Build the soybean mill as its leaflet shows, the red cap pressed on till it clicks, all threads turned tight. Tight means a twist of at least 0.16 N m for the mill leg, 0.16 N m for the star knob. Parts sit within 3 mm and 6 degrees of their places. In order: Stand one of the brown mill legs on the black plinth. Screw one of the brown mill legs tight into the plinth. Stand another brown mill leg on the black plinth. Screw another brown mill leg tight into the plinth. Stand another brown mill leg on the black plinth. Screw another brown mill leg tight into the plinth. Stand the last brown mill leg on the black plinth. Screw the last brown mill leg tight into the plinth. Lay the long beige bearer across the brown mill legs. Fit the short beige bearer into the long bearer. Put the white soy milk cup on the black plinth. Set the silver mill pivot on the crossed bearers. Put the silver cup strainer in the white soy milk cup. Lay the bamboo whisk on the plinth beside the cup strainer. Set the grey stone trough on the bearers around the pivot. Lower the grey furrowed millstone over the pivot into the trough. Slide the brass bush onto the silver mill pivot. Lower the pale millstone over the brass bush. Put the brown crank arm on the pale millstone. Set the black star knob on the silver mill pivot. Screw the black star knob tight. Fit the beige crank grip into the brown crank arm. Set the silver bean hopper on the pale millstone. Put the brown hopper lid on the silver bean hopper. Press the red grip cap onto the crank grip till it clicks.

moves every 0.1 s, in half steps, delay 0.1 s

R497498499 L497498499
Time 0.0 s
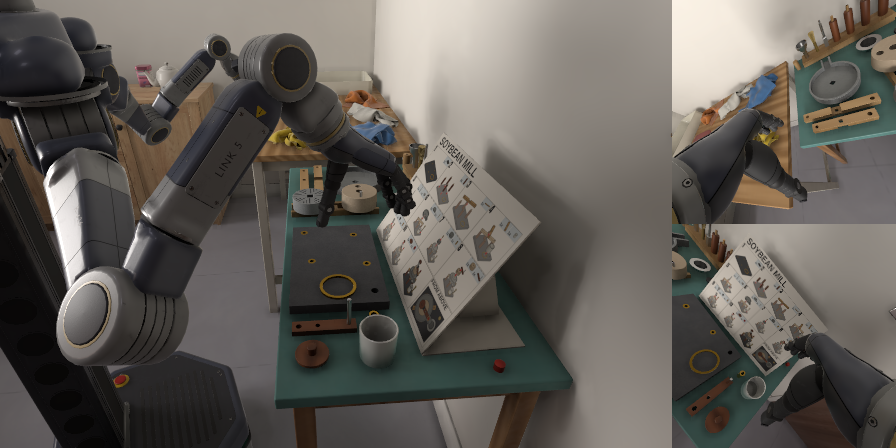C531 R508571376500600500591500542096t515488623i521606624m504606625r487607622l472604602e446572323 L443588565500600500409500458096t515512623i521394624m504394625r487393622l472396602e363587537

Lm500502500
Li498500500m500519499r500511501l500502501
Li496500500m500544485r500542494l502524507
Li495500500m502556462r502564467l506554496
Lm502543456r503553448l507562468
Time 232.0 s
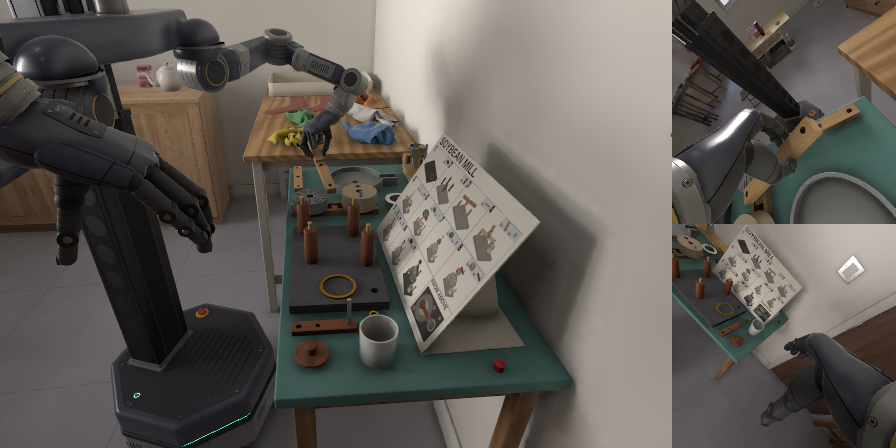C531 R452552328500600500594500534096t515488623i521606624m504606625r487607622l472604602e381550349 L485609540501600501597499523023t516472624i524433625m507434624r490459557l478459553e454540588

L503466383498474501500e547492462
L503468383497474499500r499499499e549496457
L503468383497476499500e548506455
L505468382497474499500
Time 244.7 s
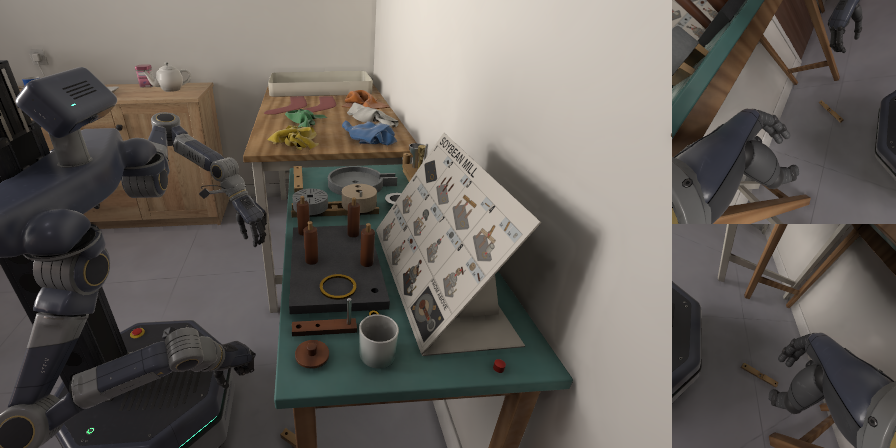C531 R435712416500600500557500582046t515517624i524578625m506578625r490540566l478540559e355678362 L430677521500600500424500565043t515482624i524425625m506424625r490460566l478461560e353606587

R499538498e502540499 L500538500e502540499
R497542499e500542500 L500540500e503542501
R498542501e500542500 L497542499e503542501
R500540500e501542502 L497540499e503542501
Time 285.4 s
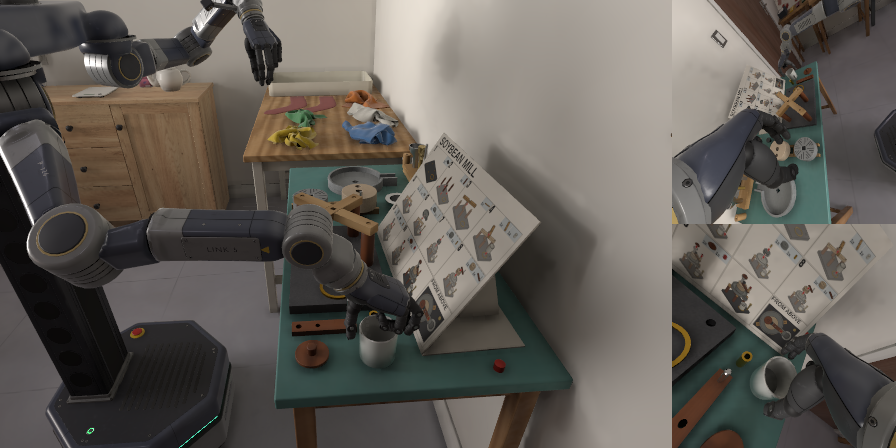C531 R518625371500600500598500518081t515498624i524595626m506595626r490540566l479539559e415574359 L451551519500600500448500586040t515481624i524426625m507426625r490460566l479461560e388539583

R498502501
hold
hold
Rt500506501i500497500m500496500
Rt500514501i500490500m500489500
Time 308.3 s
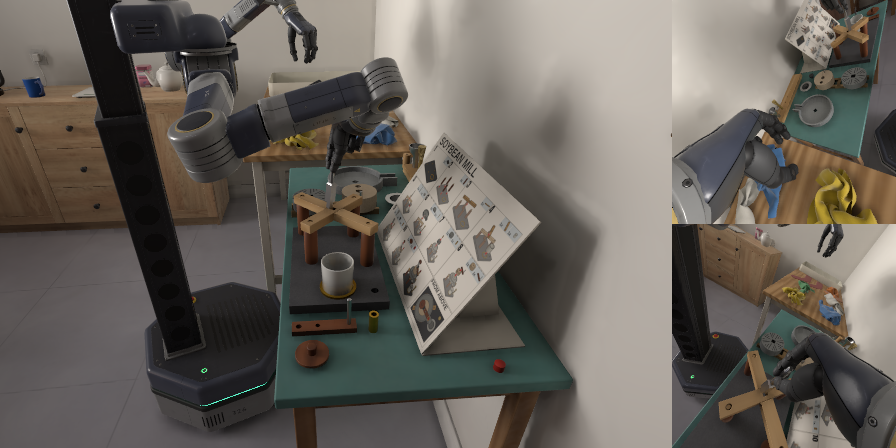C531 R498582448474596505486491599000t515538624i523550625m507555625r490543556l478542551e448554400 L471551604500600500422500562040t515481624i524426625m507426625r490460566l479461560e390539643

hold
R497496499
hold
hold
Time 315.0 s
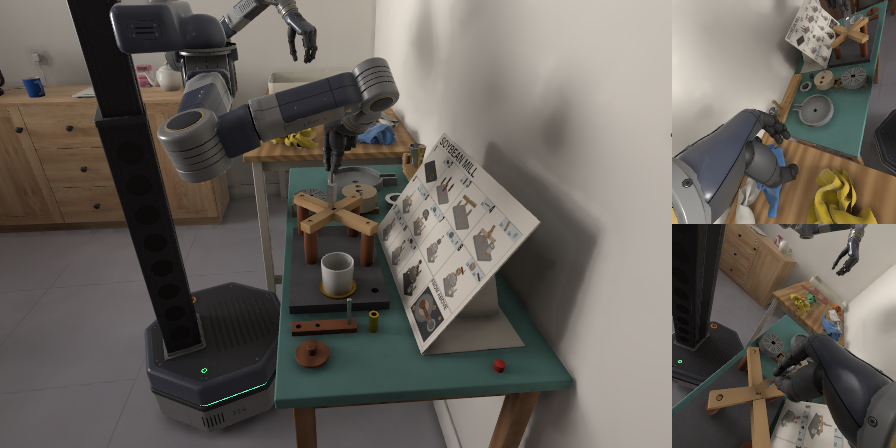C531 R498583448488599509470487595000t514539623i523549625m507555625r490543556l478542551e445554399 L471551605500600500422500562040t515481624i524426625m507426625r490460566l479461560e390539643

hold
R497500499t500509497i500499500m500491496
R497496499
R497494499
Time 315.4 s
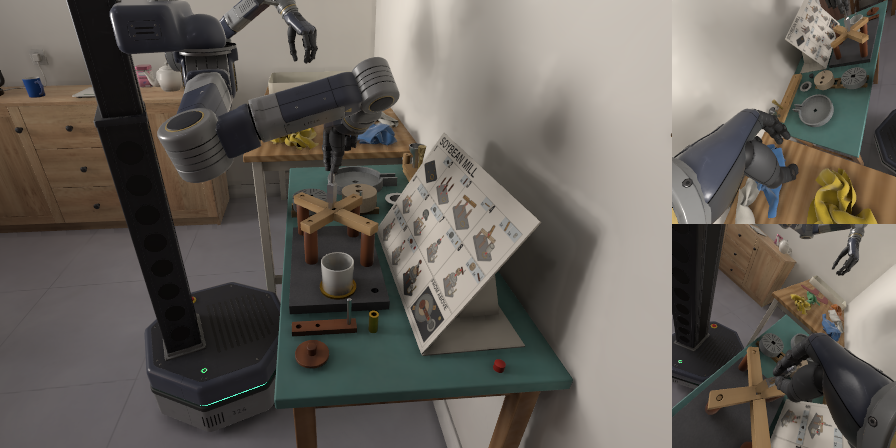C531 R498583448488599509470488595000t514539623i524550625m506555625r490543556l478542551e445554399 L471551605500600500422500562040t515481624i524426625m507426625r490460566l479461560e390539643

R498492501
hold
hold
R497496499
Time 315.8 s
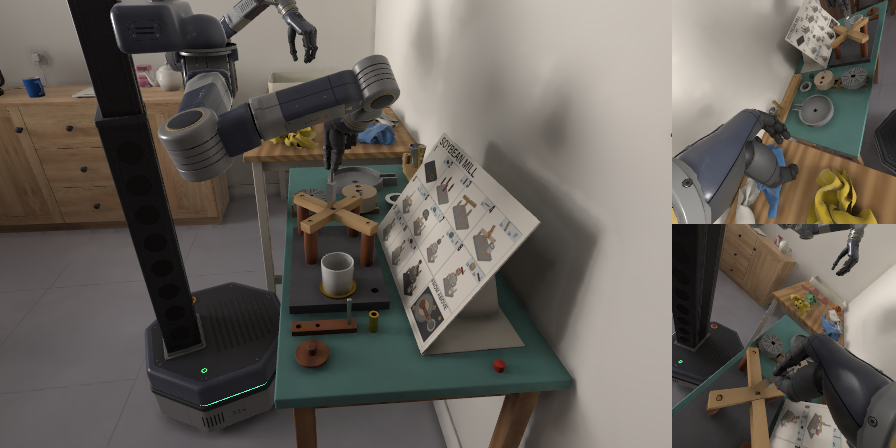C531 R498582448488599509470488595000t514539623i524550625m507555625r490543556l478542551e445553399 L471551604500600500422500562040t515481624i524426625m507426625r490460566l479461560e390539643

hold
hold
hold
Rt501509497i499498499
hold
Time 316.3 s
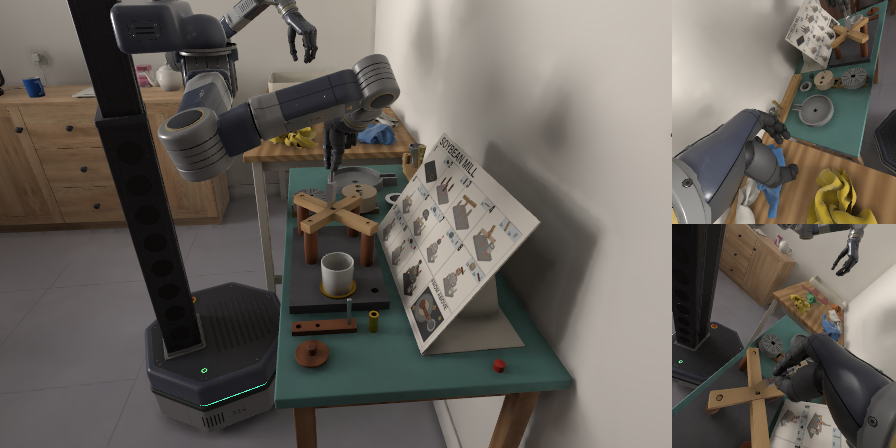C531 R498581448488599509470488595000t514539623i524550625m507555625r490543556l478542551e445553399 L471551604500600500422500562040t515481624i524426625m507426625r490460566l479461560e390539643

hold
R497498499499506498500
R497498499498512496500
R497498499500514496500e481498497
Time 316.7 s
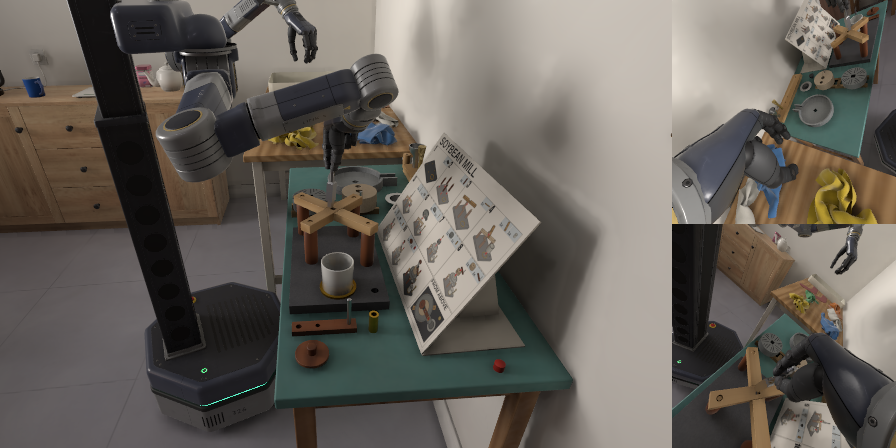C531 R498582448489599509472488595000t514538623i524550625m507555625r490543556l478542551e444553399 L471551604500600500422500562040t515481624i524426625m507426625r490460566l479461560e390539643

R495500498500514496500
R496500500500516496500
R497498499500516496500
R497498499500514496500e490534507
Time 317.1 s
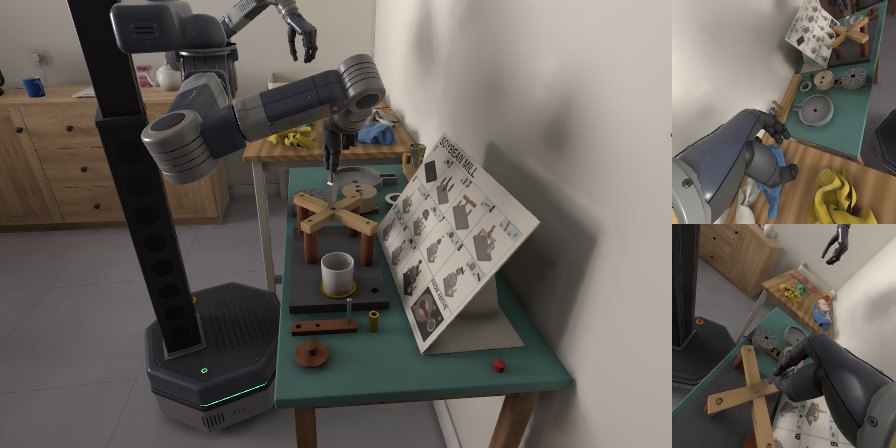C531 R498582447493599510483489598000t515538623i524550625m507555625r490543556l478542551e439554399 L471551604500600500422500562040t515481624i524426625m507426625r490460566l479461560e390539643

R497500499500512496500e497562514
R497502499499508498500
R498504501
R498506501
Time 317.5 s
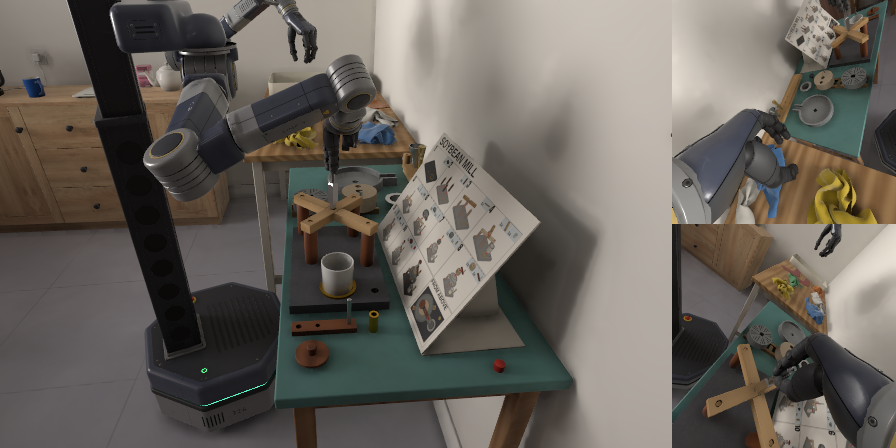C531 R498582447496599510491489599000t515538623i524550625m507555625r490543556l478542551e437562401 L471551604500600500422500562040t515481624i524426625m507426625r490460566l479461560e390539643

R496506502
R497506499
hold
hold
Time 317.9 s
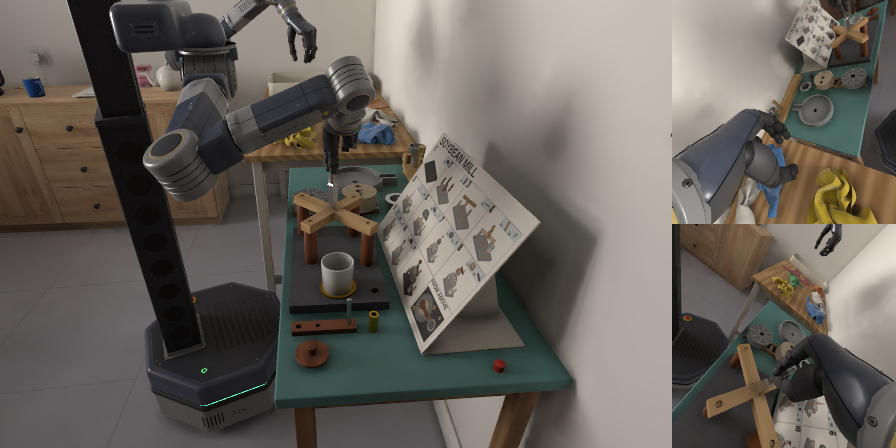C531 R498583447496599510491489599000t515539623i524549625m507555625r490543556l478542551e437563401 L471551605500600500422500562040t515481624i524426625m507426625r490460566l479461560e390539643

hold
R497502499t502509497
R497498499
R497496499
R498494501m499490495
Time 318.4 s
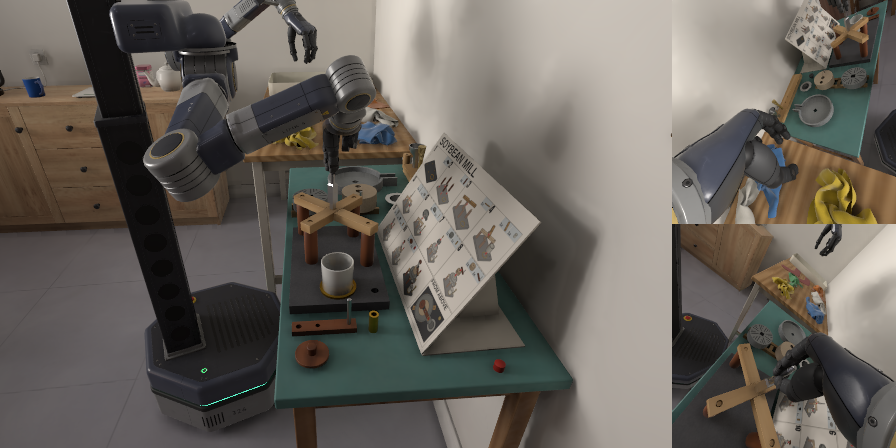C531 R498582447496599510491490599000t515538623i524550625m507555625r490543556l478542551e437563401 L471551605500600500422500562040t515481624i524426625m507426625r490460566l479461560e390539643

R498494501
hold
hold
hold
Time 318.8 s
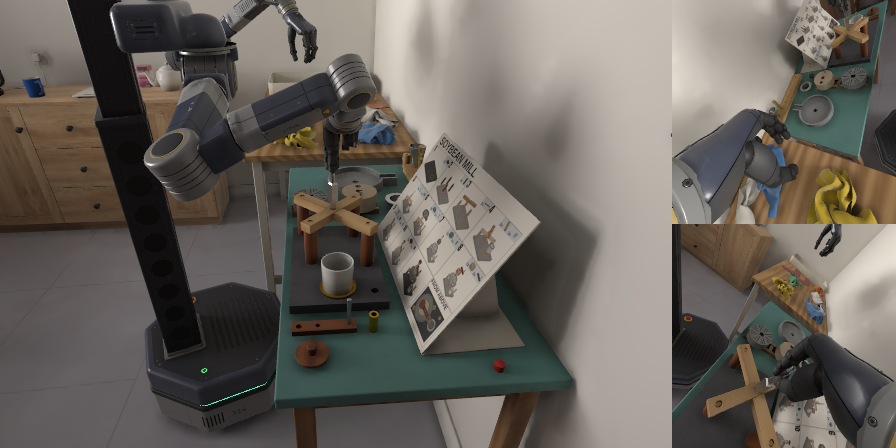C531 R498582447496599510491490599000t516538624i524550625m506554625r490543556l478542551e437562401 L471551604500600500422500562040t515481624i524426625m507426625r490460566l479461560e390539643

hold
Rt499509497
hold
hold
R498496501500494500500
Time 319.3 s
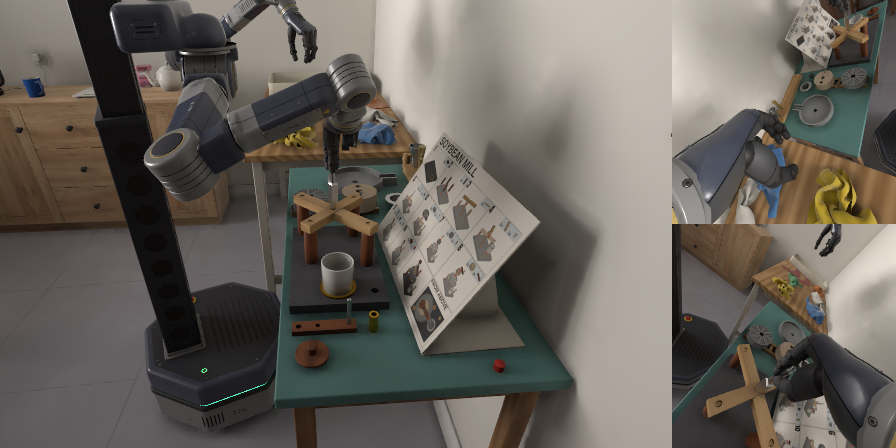C531 R498582447496599510491490599000t516538624i524550625m506554625r490543556l478542551e437562401 L471551604500600500422500562040t515481624i524426625m507426625r490460566l479461560e390539643

R498496501500486500500
R498498501500484500500
R500500500500484500500
R500498500500484500500
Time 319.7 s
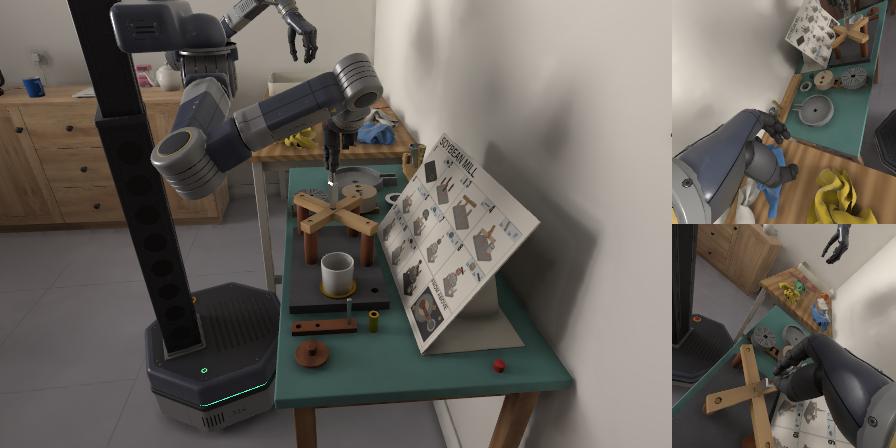C531 R498582447495599510482489598000t516538624i524550625m506554625r490543556l478542551e440562401 L471551604500600500422500562040t515481624i524426625m507426625r490460566l479461560e390539643

R498498501502484499500
R498498501502482499500e517490499
R498498501500484500500t498509497m499492496
R498500501e507482497
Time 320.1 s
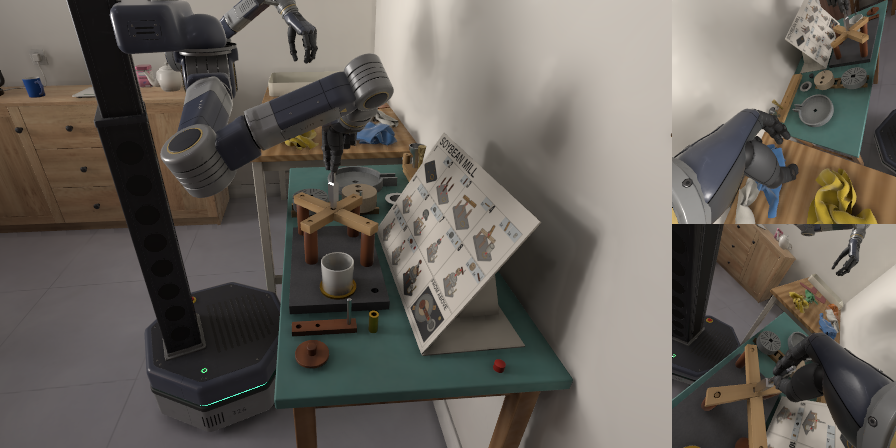C531 R498582447494599510469489595000t516538624i524550625m506554625r490543556l478542551e444561401 L471551604500600500422500562040t515481624i524426625m507426625r490460566l479461560e390539643

R498504501e496482495
R497506499e497490497
R498506501
R498506501
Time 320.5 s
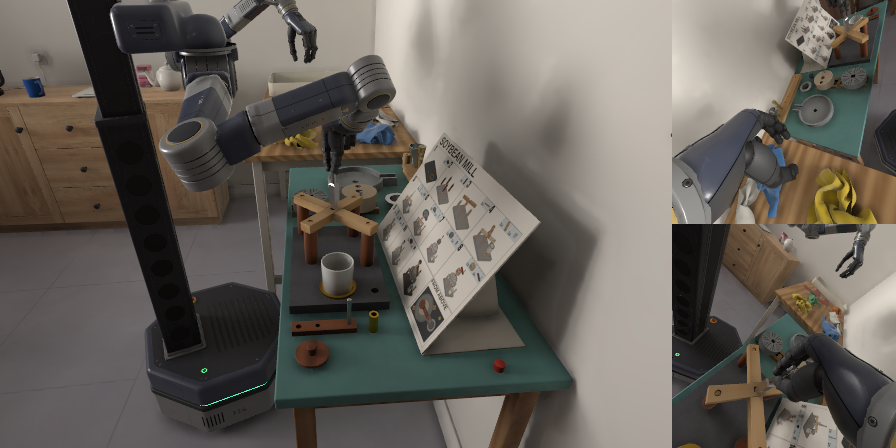C531 R498583448494599510467489594000t515538624i524550625m505554624r490543556l478542551e444558400 L471551604500600500422500562040t515481624i524426625m507426625r490460566l479461560e390539643

hold
hold
R500502500
R498496501
R497494499
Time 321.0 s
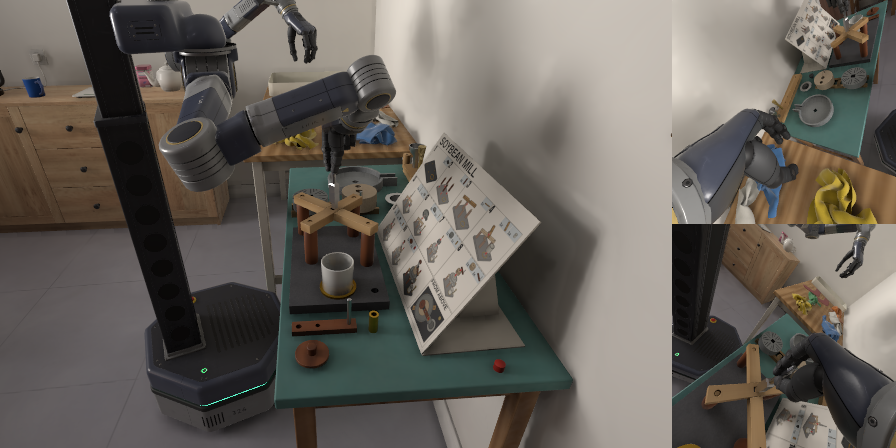C531 R498583448494599510467489594000t515538624i524550625m505553624r490543556l478542551e444558400 L471551605500600500422500562040t515481624i524426625m507426625r490460566l479461560e390539643

R497494499
hold
hold
R498496501
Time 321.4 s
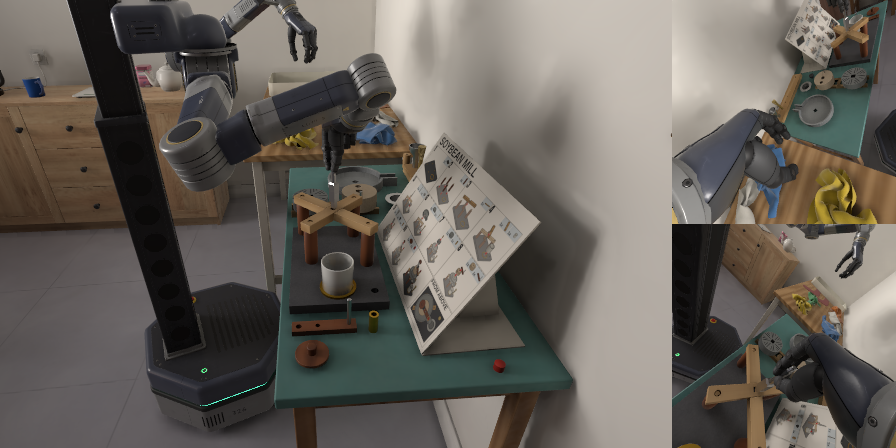C531 R498582448494599510468489594000t515538624i524550625m505554625r490543556l478542551e444558400 L471551604500600500422500562040t515481624i524426625m507426625r490460566l479461560e390539643

hold
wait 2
Rt498509497
hold
hold
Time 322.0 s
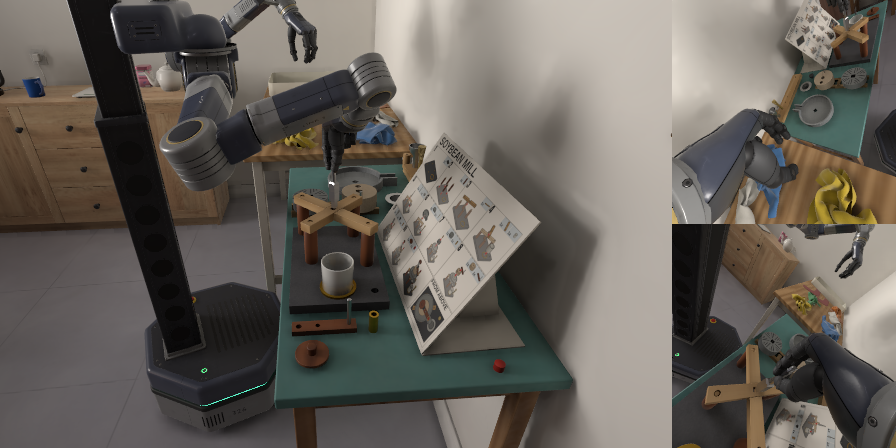C531 R498582448494599510468489594000t515538624i524550625m505554625r490543556l478542551e444558400 L471551604500600500422500562040t515481624i524426625m507426625r490460566l479461560e390539643

R496498500
R494500501501500502500
R494502501
R497504499
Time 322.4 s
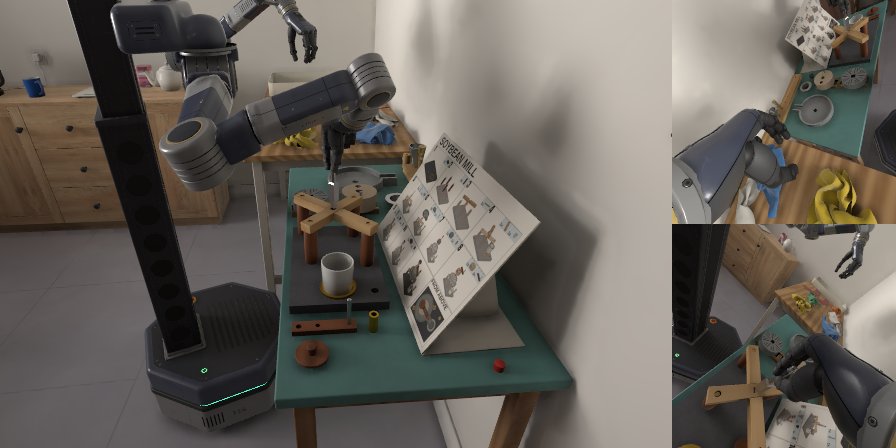C531 R498582448493599510468488594000t515538624i524550625m505554625r490543556l478542551e444558400 L471551604500600500422500562040t515481624i524426625m507426625r490460566l479461560e390539643

R497506499
R498506501
hold
R497500499
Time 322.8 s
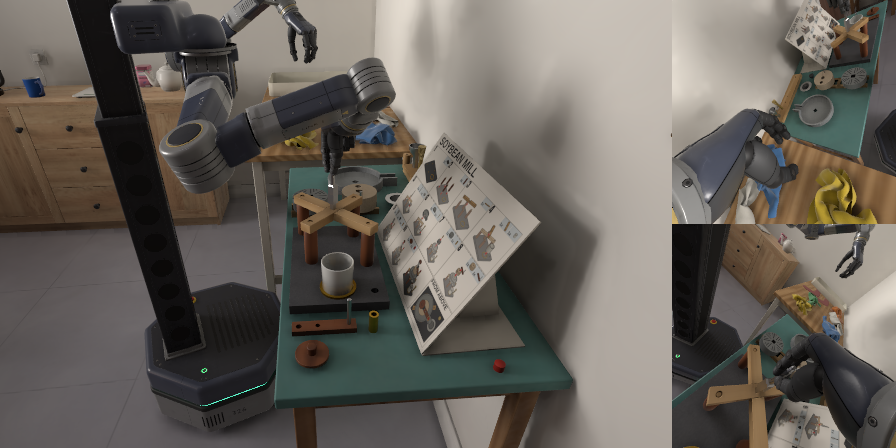C531 R498583448493599510468488594000t515538624i524550625m505554625r490543556l478542551e444559400 L471551604500600500422500562040t515481624i524426625m507426625r490460566l479461560e390539643

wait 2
R498498501
hold
R498500501498502501500
R498504501
R500510500
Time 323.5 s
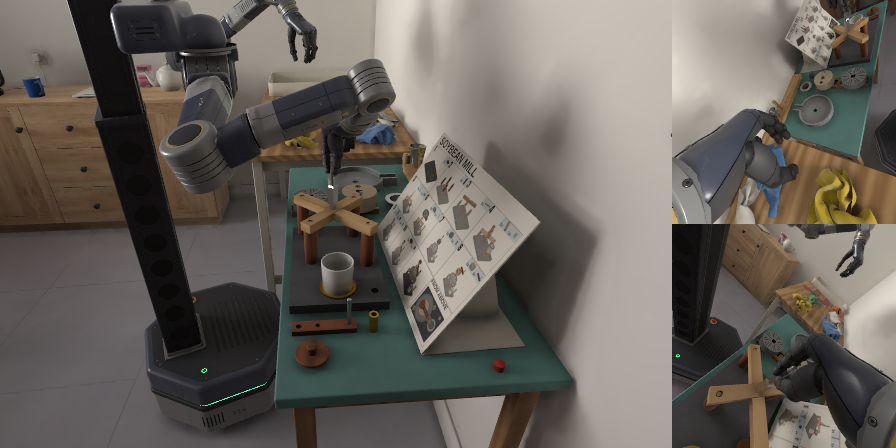C531 R498584448493599510468488594000t515538624i524550625m505554625r490543556l478542551e444559400 L471551604500600500422500562040t515481624i524426625m507426625r490460566l479461560e390539643

R500512500500502500500
R498512501
R496508502
R497502499
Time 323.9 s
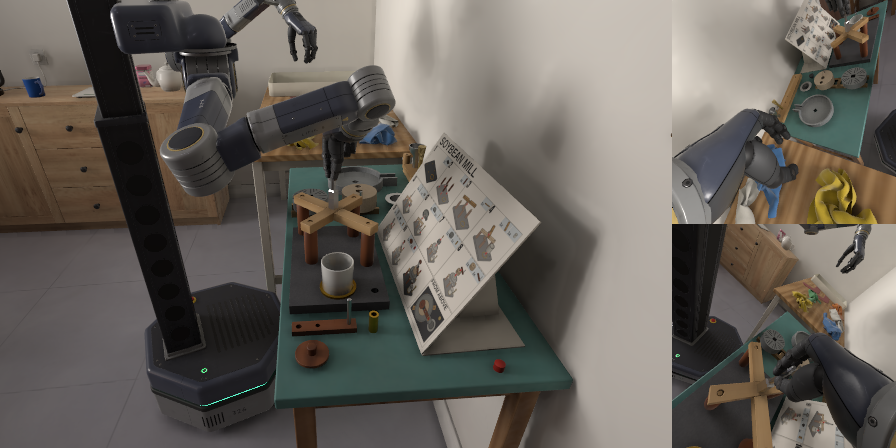C531 R498587448492599509469489595000t515538624i524550625m505554625r490543556l478542551e444561401 L471551604500600500422500562040t515481624i524426625m507426625r490460566l479461560e390539643

hold
hold
hold
R498502501t499505498i499498499m500496498
Rt500499500i500500501m500499500e499494498
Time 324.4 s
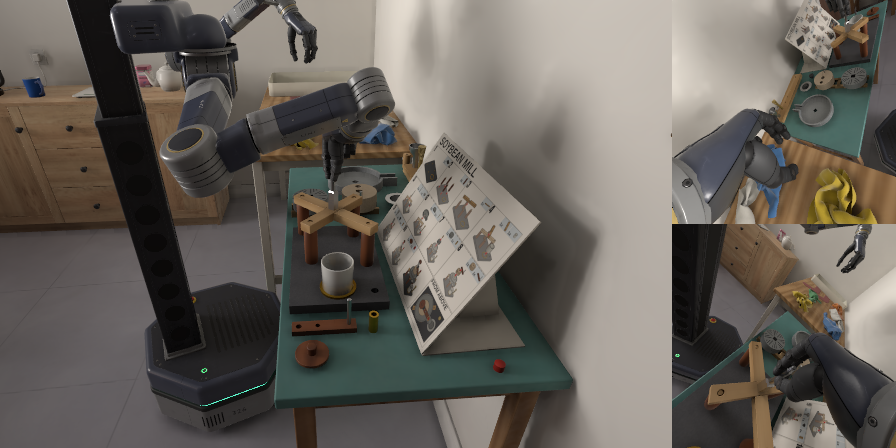C531 R498587447492599509469489595000t515538624i524550625m505554625r490543556l478542551e444561401 L471551605500600500422500562040t515481624i524426625m507426625r490460566l479461560e390539643

Rt500498500i500502500m500502500
R497500499t500497500i500503500m500503500
Rt500497500i501506501m500504500
Rt500492500i501513500m500508500r500499502l500499501
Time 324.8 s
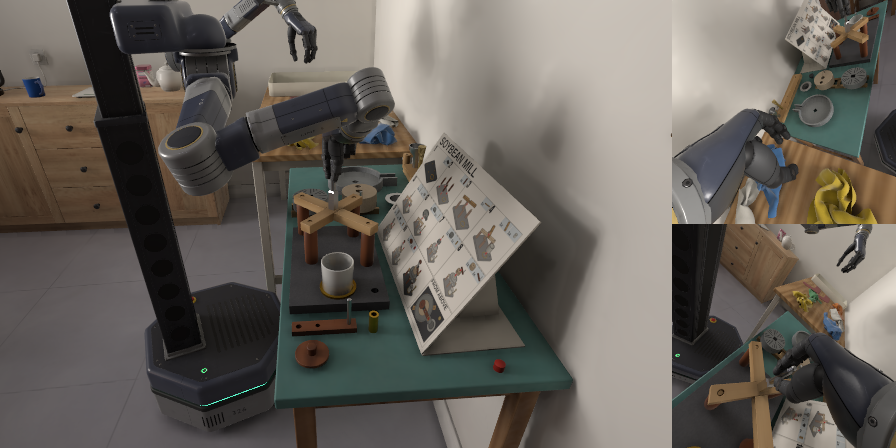C531 R498587448492599509469489595003t515536624i524551625m505556625r490543556l478542551e443560400 L471551605500600500422500562040t515481624i524426625m507426625r490460566l479461560e390539643

Rt500491500i501517500m500512500r500497503l500500503
Ri499512499m501509500r500499505l500499504
Rt500497501i499505500r500499503l501497504
R498498501t500499501r500501505l501498505
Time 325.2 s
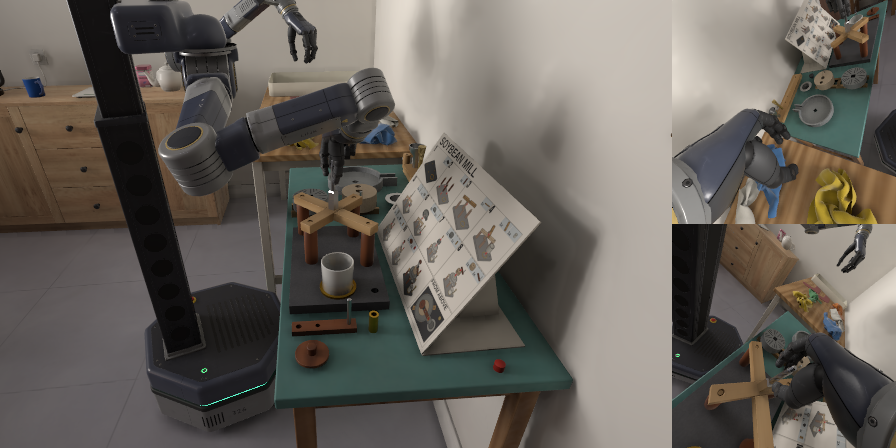C531 R498587447492599509469489595024t515527624i524567625m506567625r490541559l478541554e443560400 L471551604500600500422500562040t515481624i524426625m507426625r490460566l479461560e390539643

Rr500499505
Rr500499505
R497496499t500496500i500504500m500504501l500500502
R497478499t500488500i500512500m500512501
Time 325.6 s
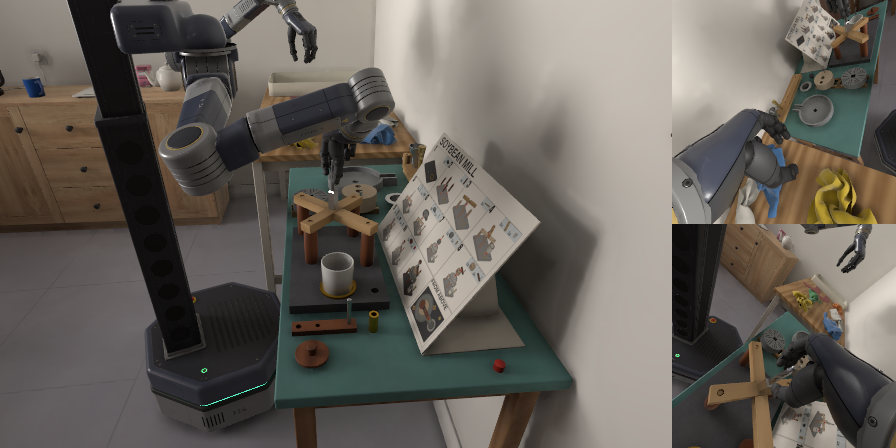C531 R498587448492599509469489595026t515526625i524567625m506568625r490540565l479539558e443560400 L471551604500600500422500562040t515481624i524426625m507426625r490460566l479461560e390539643

R498454501t500480500i500520500m500520500
R499428503499504498500t500475500i500525500m500525500e513458494
R503412507499512498500t500478500i500520500m500521500e510448493
R517420530499538498500i500513500m500513500e499454494
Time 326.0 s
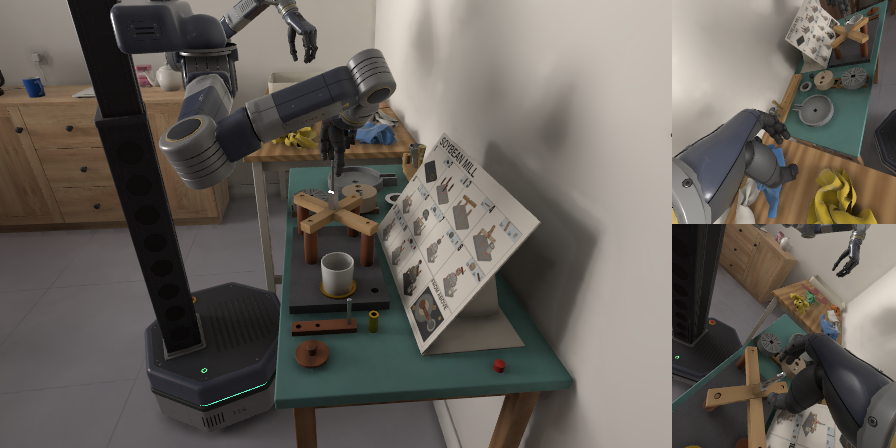C531 R498578448493599509471489595063t515508625i524586626m506587626r490540566l478539560e445555400 L471551604500600500422500562040t515481624i524426625m507426625r490460566l479461560e390539643

R533438551497566499500e489462494
R540468561498582501500e481482495
R544494566497588499500e489520500
R547508567497590499500e511548506
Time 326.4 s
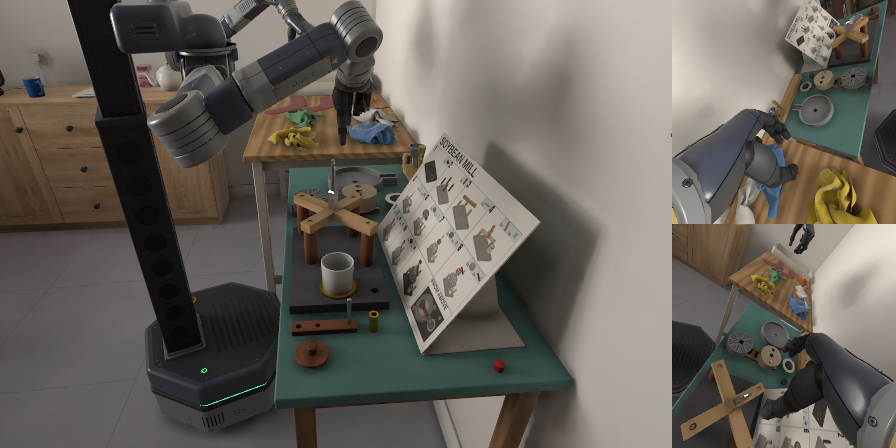C531 R504565455496600509505492600090t515494625i524600626m507599626r490540566l478539560e443547398 L471551604500600500422500562040t515481624i524426625m507426625r490460566l479461560e390539643

R547512567499590498500e534546513
R545514563497588499500e538504507
R542512560497582499500
R539512559497578499500e572456514
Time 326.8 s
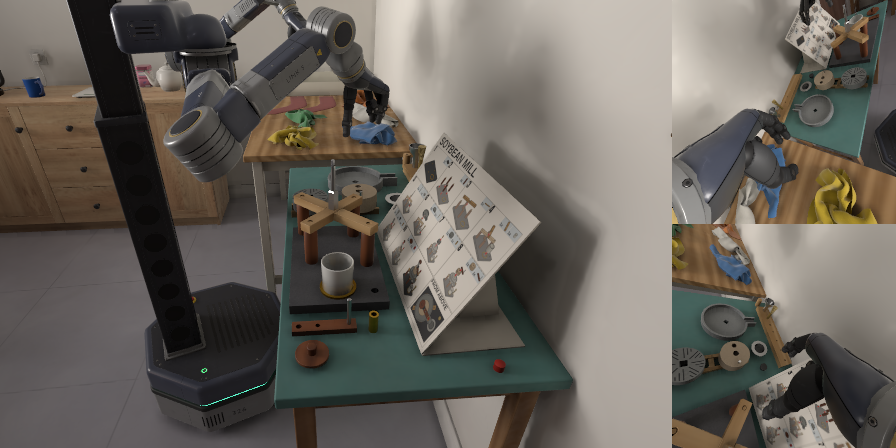C531 R515567471501600506572495569090t515494625i524600626m506599626r490540566l478539560e448552400 L471551604500600500422500562040t515481624i524426625m507426625r490460566l479461560e390539643

R539512559497578499500e608468538
R543514562498580501500
R546516565498586501500
R549514566497590499500
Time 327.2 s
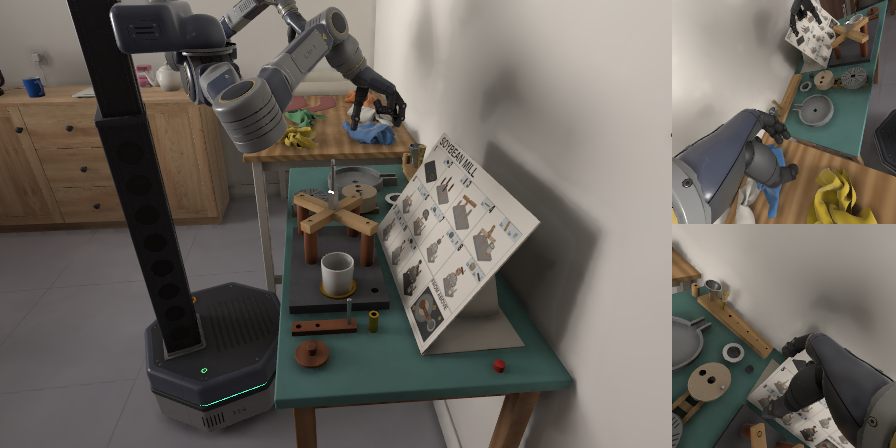C531 R524570484502600503598497517090t515494625i524600626m507599626r490540566l478539560e470542407 L471551604500600500422500562040t515481624i524426625m507426625r490460566l479461560e390539643

R548512569498590501500e625444635
R547524567499588503500e601454646
R546544565498588501500e576458648
R541568558500580500500e552466639
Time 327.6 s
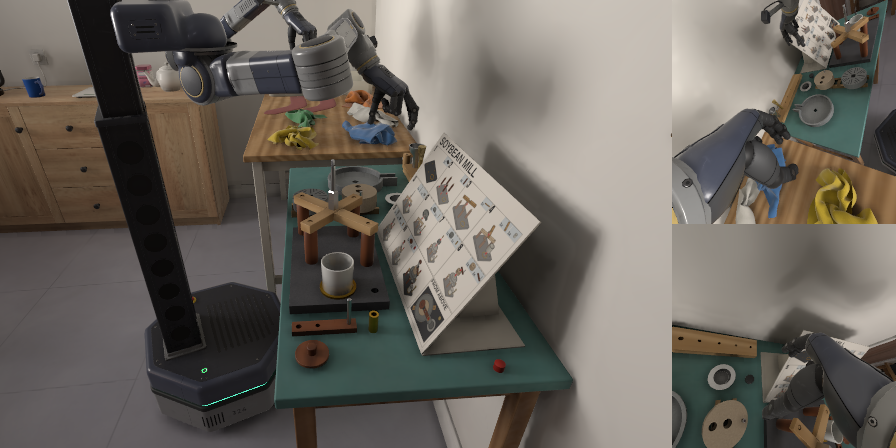C531 R535574499501600500587499452090t515494625i524600626m506599626r490540566l478539560e496529435 L471551605500600500422500562040t515481624i524426625m507426625r490460566l479461560e390539643

R533590546500566500500e535492616
R525606533502550499500e527534586
R518616521502532499500e521562563
R510614513502520499500e513570540
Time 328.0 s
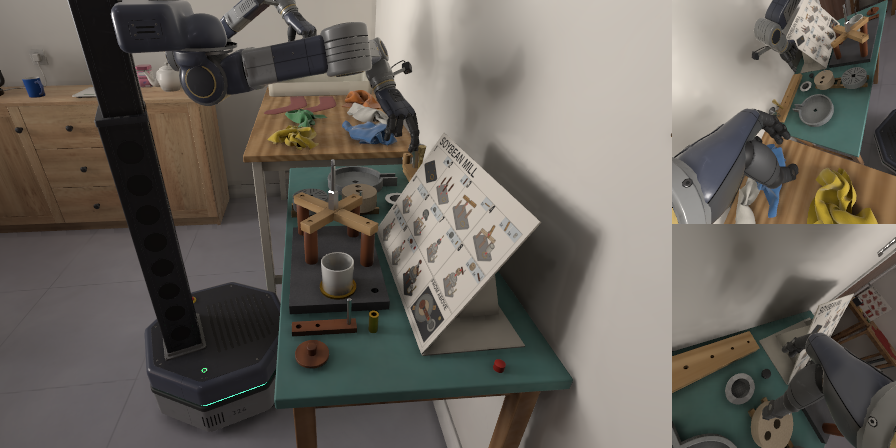C531 R543590509500600499555499417090t515494625i524600626m507599626r490540566l478539560e505529460 L471551605500600500422500562040t515481624i524426625m507426625r490460566l479461560e390539643

R505600507502512499500e508562527
R501584502500506500500e503550523
R498566501e501540517
R498546501e499526507
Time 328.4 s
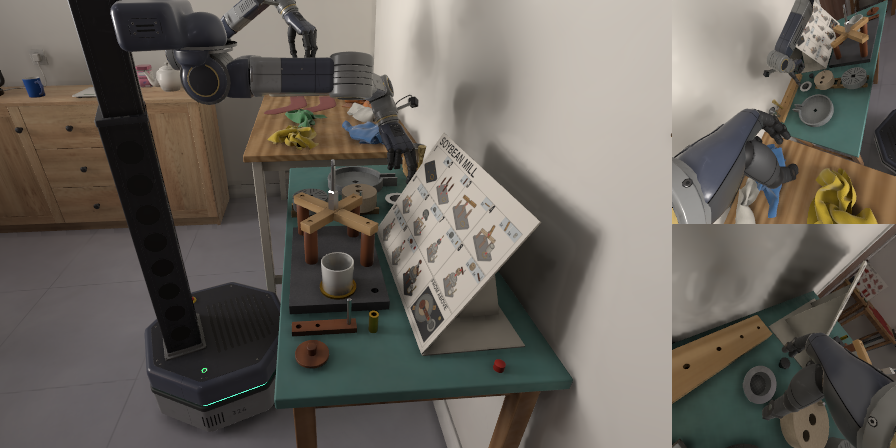C531 R545616512500600500542500409090t515494625i524600626m507599626r490540566l478539560e507542468 L471551605500600500422500562040t515481624i524426625m507426625r490460566l479461560e390539643

R499530498
R499520498
R497510499
hold
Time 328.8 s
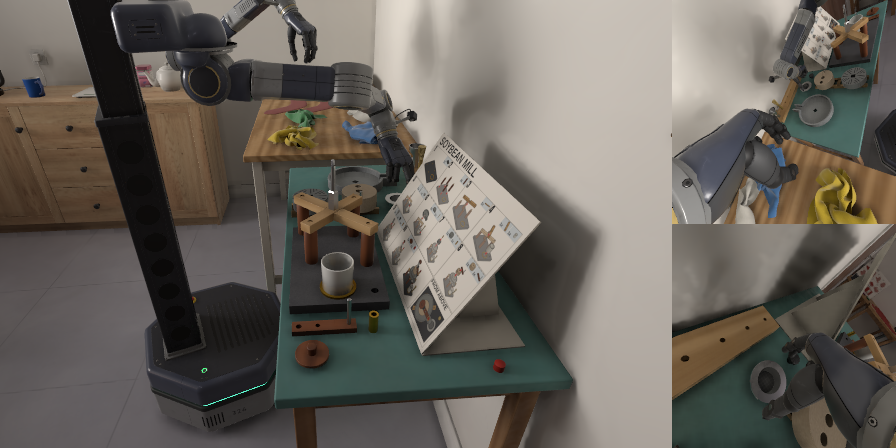C531 R545625512500600500542500409090t515494625i524600626m507599626r490540566l478539560e507546469 L471551605500600500422500562040t515481624i524426625m507426625r490460566l479461560e390539643

hold
R499500498
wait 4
R499498498
hold
hold
R499508498
R499518498
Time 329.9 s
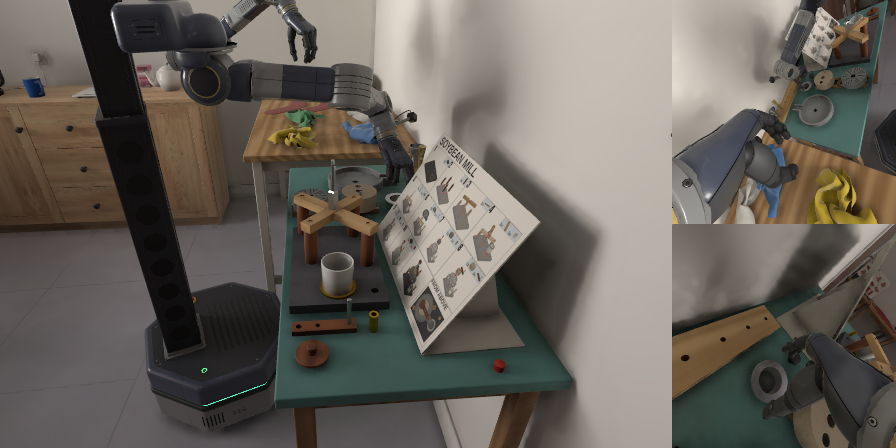C531 R545625512500600500543500409090t515494625i524600626m507599626r490540566l478539560e507547469 L471551605500600500422500562040t515481624i524426625m507426625r490460566l479461560e390539643

R497528499
R497530499
R499526498
R499518498
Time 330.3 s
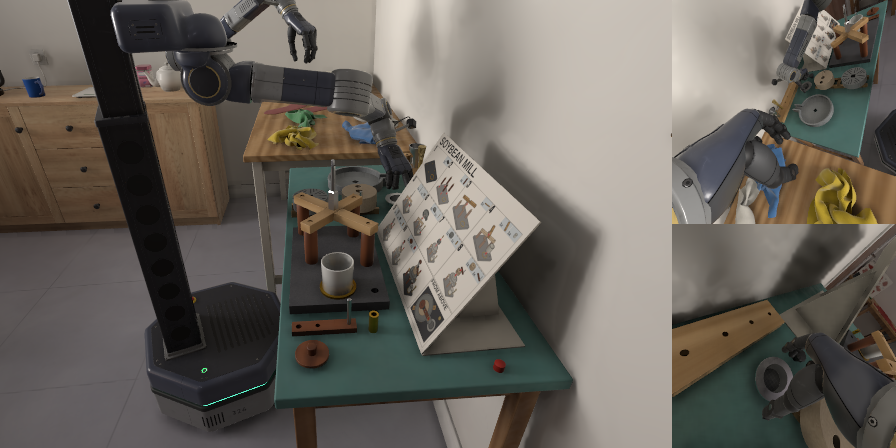C531 R545631512500600500543500410090t515494625i524600626m507599626r490540566l478539560e507550470 L471551605500600500422500562040t515481624i524426625m507426625r490460566l479461560e390539643

R497510499
R497504499
R499500498
hold
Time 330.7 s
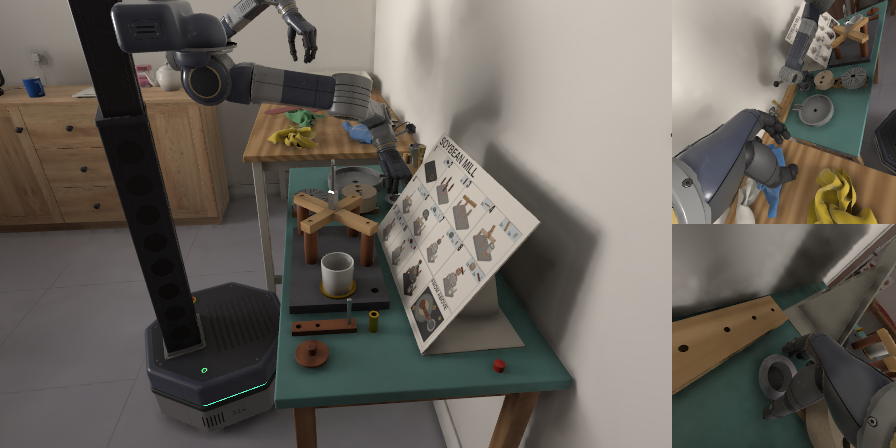C531 R545634512500600500543500410090t515494625i524600626m507599626r490540566l478539560e506552471 L471551605500600500422500562040t515481624i524426625m507426625r490460566l479461560e390539643

hold
Rt500507500i500493500m500492500
Rt500510500i500490500m500489500
Rt500510499i500490499m500489499
Rt500507499i500493499m500495499
Rt500502500i500497500m500497500
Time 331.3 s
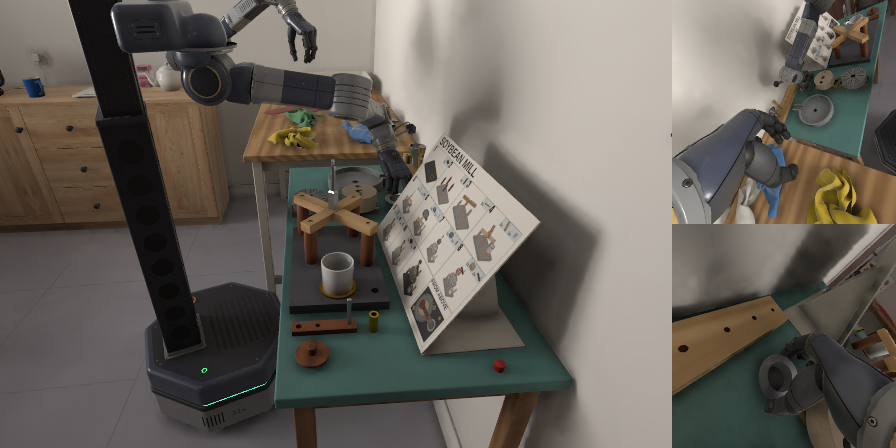C531 R545634512500600500543500410071t515503625i524590626m506590625r490540566l478539560e506552471 L471551605500600500422500562040t515481624i524426625m507426625r490460566l479461560e390539643

Rt500502500i500500501
Rt500505500i500499500m500497500r500500497l501500498
Rm500498500
Ri500497500m500497500r500500497l501500497
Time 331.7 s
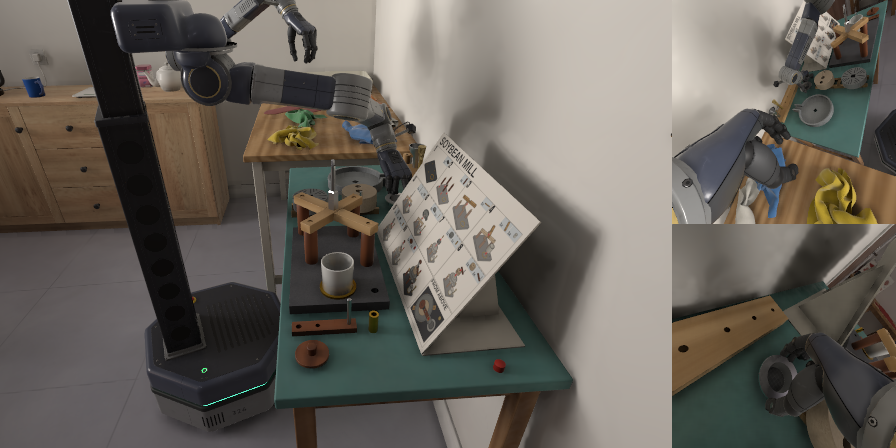C531 R545634512500600500543500410068t515505624i524589626m506587625r490540566l479539559e506552471 L471551605500600500422500562040t515481624i524426625m507426625r490460566l479461560e390539643

Rt501506500i500496500m500496500r500500497l500500497
Ri500495500r500500497
Rl500501498
Ri500497500r500501498l500501498
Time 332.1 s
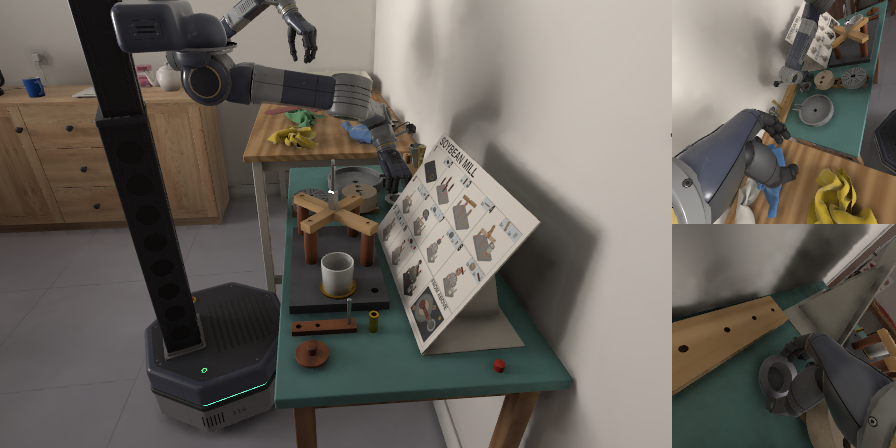C531 R545634512500600500543500409067t515505624i524588625m506587625r490540562l479539556e506552471 L471551605500600500422500562040t515481624i524426625m507426625r490460566l479461560e390539643

hold
hold
R499478498r499501499
R499454498e503470492
R498428496e504454489
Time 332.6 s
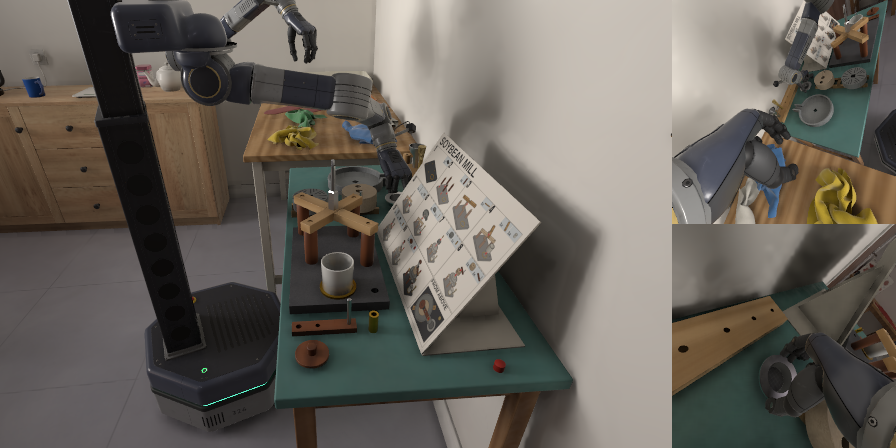C531 R545632512500600500543500409067t515505624i524588625m506586625r490541560l479540554e506551470 L471551605500600500422500562040t515481624i524426625m507426625r490460566l479461560e390539643

R497408493500502500500e501448482 Le502500499
R497392488503504501500e499440478
R496382482503504501500
R496380471503506501500e490428467
